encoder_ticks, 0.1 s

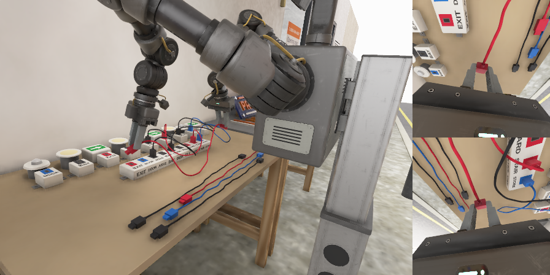R joints 125 3 -123 121 -66 23 109, 412 -153 162, -2 -33 -94, 100 -3 -1, 23. L joints 127 31 -131 128 -67 6 74, 453 301 161, 11 21 -97, -97 23 -6, 23. Torso joints 746. Base. Camera -107 756 400, 53 -80 -28, -82 -57 7
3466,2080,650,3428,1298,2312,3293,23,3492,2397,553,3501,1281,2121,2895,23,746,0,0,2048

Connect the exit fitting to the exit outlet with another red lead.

3477,2103,697,3353,1339,2344,3251,0,3483,2468,611,3384,1288,2211,2782,0,746,0,0,2048
